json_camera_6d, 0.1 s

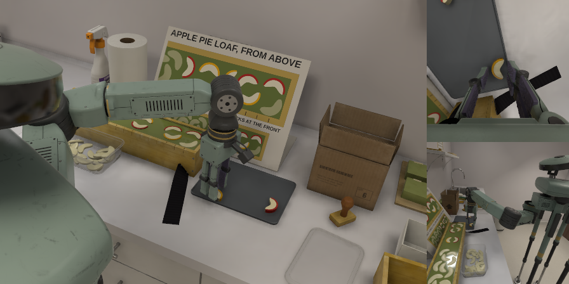R 6 104 1060, -8 82 57, -65 39 -65, 38. Base. Camera 723, 8 -82 -57
{"arm": {"position": [0.006, 0.104, 1.060], "rotation": [0.759, 0.421, -0.497, -0.646, 0.393, -0.654], "gripper": 0.038}, "base": [0.000, 0.000, 0.000]}

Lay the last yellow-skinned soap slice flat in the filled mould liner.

{"arm": {"position": [0.006, 0.109, 1.064], "rotation": [0.759, 0.420, -0.497, -0.646, 0.394, -0.654], "gripper": 0.038}, "base": [0.000, 0.000, 0.000]}
